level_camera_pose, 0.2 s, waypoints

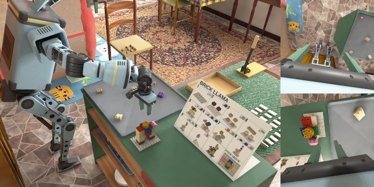R 26 885 985, 4 100 2, -65 1 76, 43. L -315 619 1689, 0 100 0, 54 0 -84, 110. Base. Camera 1036, 0 62 78, 100 0 0
R506721496504600502435501576043 L421655672500600500554500416110 B500500500

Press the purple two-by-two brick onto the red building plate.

R510724506505600504431500573043
